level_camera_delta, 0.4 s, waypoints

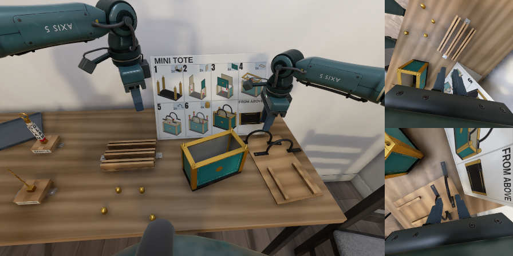R 245 415 462, 0 100 0, 5 0 100, 30. L -148 299 412, 0 100 0, -39 0 92, 17. Base. Head -9 43. Camera 521, 0 69 73, 100 0 0

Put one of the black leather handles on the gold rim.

R499544501 B500500500 E500500
